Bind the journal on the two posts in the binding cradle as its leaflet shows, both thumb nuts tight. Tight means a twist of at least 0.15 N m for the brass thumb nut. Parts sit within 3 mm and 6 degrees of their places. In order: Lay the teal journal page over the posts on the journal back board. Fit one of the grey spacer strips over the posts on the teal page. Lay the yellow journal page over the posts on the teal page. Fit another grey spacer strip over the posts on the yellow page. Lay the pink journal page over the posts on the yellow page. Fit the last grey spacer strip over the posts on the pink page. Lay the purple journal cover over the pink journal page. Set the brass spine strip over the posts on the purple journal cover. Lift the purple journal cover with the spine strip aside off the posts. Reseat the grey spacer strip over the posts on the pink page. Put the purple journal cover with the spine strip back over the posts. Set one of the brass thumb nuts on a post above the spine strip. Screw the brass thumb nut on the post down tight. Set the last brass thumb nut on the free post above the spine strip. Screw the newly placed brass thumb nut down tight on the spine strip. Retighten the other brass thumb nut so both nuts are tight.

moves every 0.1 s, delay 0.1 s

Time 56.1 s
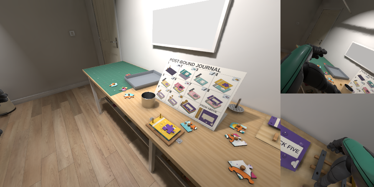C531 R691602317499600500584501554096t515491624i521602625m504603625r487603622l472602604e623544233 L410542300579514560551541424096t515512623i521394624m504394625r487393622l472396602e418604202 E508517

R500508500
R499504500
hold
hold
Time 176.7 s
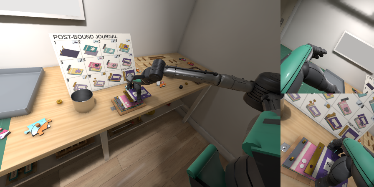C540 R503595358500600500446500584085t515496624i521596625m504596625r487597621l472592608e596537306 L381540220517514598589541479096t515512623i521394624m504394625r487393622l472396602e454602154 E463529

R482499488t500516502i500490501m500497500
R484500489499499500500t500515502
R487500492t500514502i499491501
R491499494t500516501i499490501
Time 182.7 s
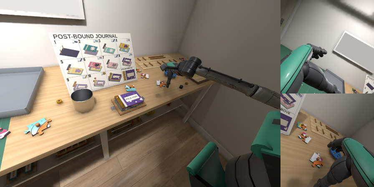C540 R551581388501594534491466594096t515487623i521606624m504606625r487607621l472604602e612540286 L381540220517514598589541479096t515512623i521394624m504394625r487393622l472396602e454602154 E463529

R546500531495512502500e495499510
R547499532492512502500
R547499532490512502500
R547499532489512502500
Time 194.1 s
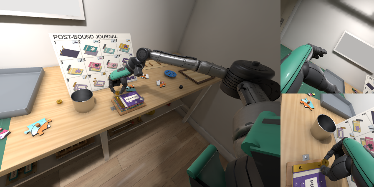C540 R483590354500600500400500503007t515531624i515562625m507545563r490543556l478542551e582536317 L381540220517514598589541479096t515512623i521394624m504394625r487393622l472396602e454602154 E463529

R501505499
R501505499
R500505499
R500505500
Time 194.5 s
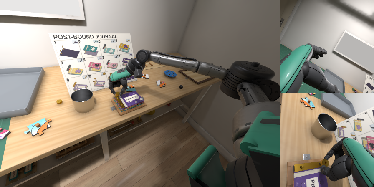C540 R483592353500600500400500503007t515531624i515562625m507545563r490543556l478542551e582536317 L381540220517514598589541479096t515512623i521394624m504394625r487393622l472396602e454602154 E463529

R500506500
R500506500
R500506499e500498500
R500504499
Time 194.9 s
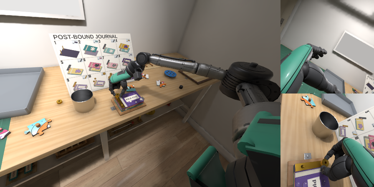C540 R483594353500600500400500503007t515531624i515562625m507545563r490543556l478542551e582537317 L381540220517514598589541479096t515512623i521394624m504394625r487393622l472396602e454602154 E463529

R500501500
hold
hold
hold
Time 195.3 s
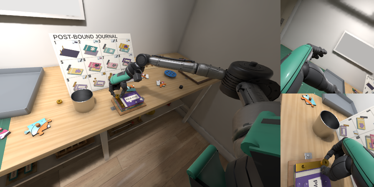C540 R483596353500600500400500503008t515531624i515563625m507545563r490543556l478542551e582536317 L381540220517514598589541479096t515512623i521394624m504394625r487393622l472396602e454602154 E463529

Rt501508498i501492498m500500501r500500501l500500501
Rt500497500i500504500m500500502r500499502
Rt499495500i501505500m500500503l500499502
Rt494497500i506503500m500500503r500499502l501499502
Rt489501500i511499500r500500502l501499502
Rt487506500i513494500m500500502r500500502
Rt491507500i509493500l500500501
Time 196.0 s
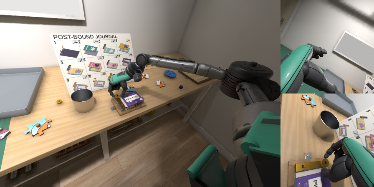C540 R483596353500600500400500503013t509528624i521566625m507545566r490542559l478541553e582536317 L381540220517514598589541479096t515512623i521394624m504394625r487393622l472396602e454602154 E463529

Rt498509500i502491499m500500502r500500501l500500501
Rt506512499i495488497r500500501
Rt511513498i493486496
R500500500t512508499i494491497r500500501l501500501
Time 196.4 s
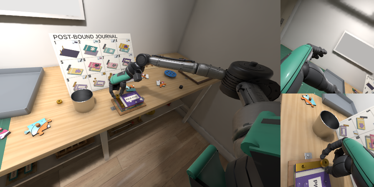C540 R483596353500600500400500503000t502536624i528557625m507544568r490542560l478540555e582536317 L381540220517514598589541479096t515512623i521394624m504394625r487393622l472396602e454602154 E463529

hold
Rt512508498i495491496
Rt512510497i495491496m500500501
Rt512511496i494490495
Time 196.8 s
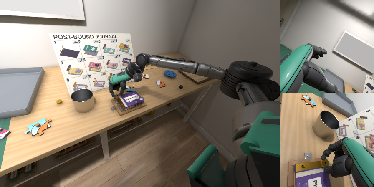C540 R483595353500600500400500503001t505535624i525558625m507545568r490542561l479540555e582536317 L381540220517514598589541479096t515512623i521394624m504394625r487393622l472396602e454602154 E463529

Rt512512495
Rt512513495i496488495
Rt511514495i497487495
hold
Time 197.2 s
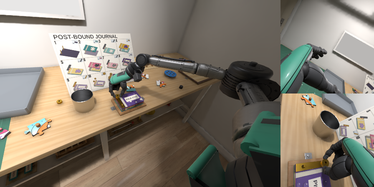C540 R483596353500600500400500503006t510532624i519562625m507545569r490542561l479540555e582536317 L381540220517514598589541479096t515512623i521394624m504394625r487393622l472396602e454602154 E463529

Rt504500500i498501500
Rt502497499i499504500
Rt501496500i500505500
Rt496497500i502503500
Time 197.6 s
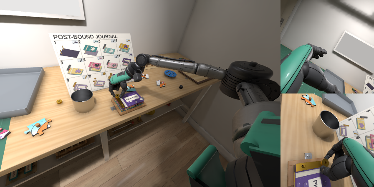C540 R483596353500600500400500503010t516530624i515564625m507545569r490542561l479540555e582536317 L381540220517514598589541479096t515512623i521394624m504394625r487393622l472396602e454602154 E463529

Rt490500500i508500500
Rt486504500i513495500
Rt487507500i513493500
Rt494508499i506492499r500500501
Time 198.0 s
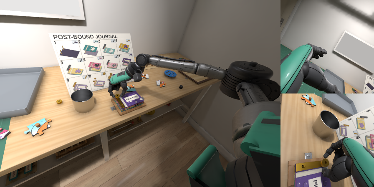C540 R483596353500600500400500503012t507528624i523566625m507545569r490542561l479540555e582536317 L381540220517514598589541479096t515512623i521394624m504394625r487393622l472396602e454602154 E463529

Rt503511499i498490498
Rt510513498i493487496
Rt513509499
hold
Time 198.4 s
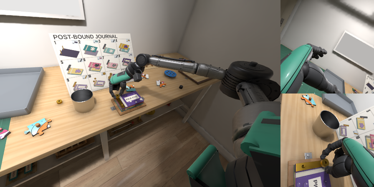C540 R483596353500600500400500503000t502536624i528557625m507545569r490542562l479540556e582536317 L381540220517514598589541479096t515512623i521394624m504394625r487393622l472396602e454602154 E463529

Ri495491496
Rt511509498i494490496
Rt512510497i494490496
Rt512511496i494489496
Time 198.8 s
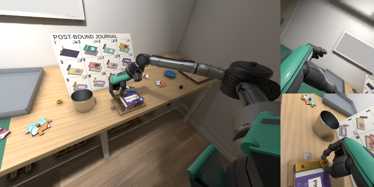C540 R483596353500600500400500503002t505535624i525559625m507545569r490542562l479540556e582536317 L381540220517514598589541479096t515512623i521394624m504394625r487393622l472396602e454602154 E463529

Rt513512495i495489495
Ri496488495
Rt510515495
Rt504500500i498501500
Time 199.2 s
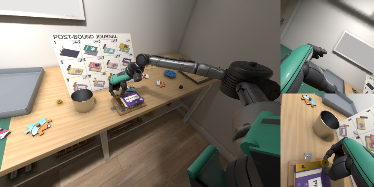C540 R483596353500600500400500503007t512531624i517562625m507545569r490542562l479540556e582536317 L381540220517514598589541479096t515512623i521394624m504394625r487393622l472396602e454602154 E463529

Rt503498500i499503500
Rt502496500i499505500
Rt499497500i500503500
R500500500t493498500i506501500
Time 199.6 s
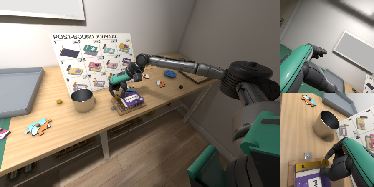C540 R483596353500600500400500503011t516529624i515565625m507545569r490542562l479540556e582536317 L381540220517514598589541479096t515512623i521394624m504394625r487393622l472396602e454602154 E463529

Rt487503500i512497500
Rt485506500i513494500
Rt491508499i509493499
Rt500510499i501491499
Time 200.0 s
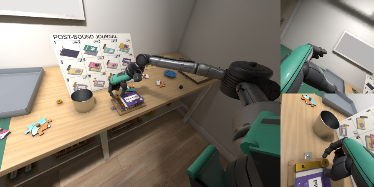C540 R483596353500600500400500503010t504529624i526564625m507545569r490542562l479540556e582536317 L381540220517514598589541479096t515512623i521394624m504394625r487393622l472396602e454602154 E463529

Rt508512498i495488497
Rt511513498i493486496
Rt512508499i495490497
Ri495491497
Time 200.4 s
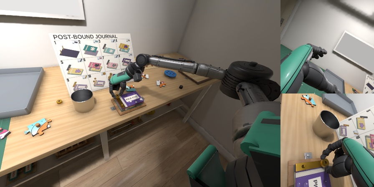C540 R483596353500600500400500503000t503536624i527557625m507545569r490542562l479540556e582536317 L381540220517514598589541479096t515512623i521394624m504394625r487393622l472396602e454602154 E463529

Rt512509498i495491496
Rt512510497i495490495
Rt512511496i494490495
Rt512512495
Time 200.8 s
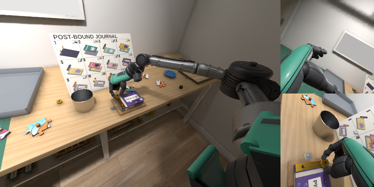C540 R483596353500600500400500503003t505534624i524559625m507545569r490542562l479540556e582536317 L381540220517514598589541479096t515512623i521394624m504394625r487393622l472396602e454602154 E463529

Rt512513495i495488495
Rt511514495
hold
Rt503499500i498502500
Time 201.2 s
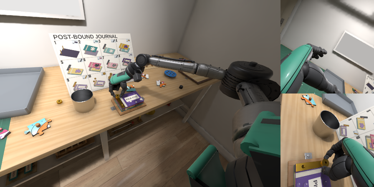C540 R483596353500600500400500503007t513531624i517562625m507545569r490542562l479540556e582536317 L381540220517514598589541479096t515512623i521394624m504394625r487393622l472396602e454602154 E463529

Rt502496500i499504500
Rt501496500i499504500
Rt496497500i504503500
Rt489501500i509499500
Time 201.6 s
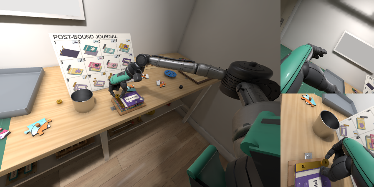C540 R483596353500600500400500503012t516528624i515566625m507545569r490542562l479540556e582536317 L381540220517514598589541479096t515512623i521394624m504394625r487393622l472396602e454602154 E463529

Rt485505500i513495500
Rt487507500i511493500
Rt496509499i505492499
Rt505512499i497489498
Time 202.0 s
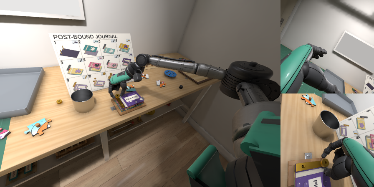C540 R483596353500600500400500503008t501531624i528562625m507545569r490542562l479540556e582536317 L381540220517514598589541479096t515512623i521394624m504394625r487393622l472396602e454602154 E463529

Rt511514498i493487496
Rt512508499i494490497
hold
Rt511508498i495491496
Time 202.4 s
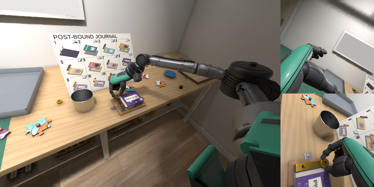C540 R483596353500600500400500503000t503536624i527558625m507545569r490542562l479540556e582536317 L381540220517514598589541479096t515512623i521394624m504394625r487393622l472396602e454602154 E463529

Rt512509497
Rt512510496i494490495
Rt513511496i495489495
Ri495488495
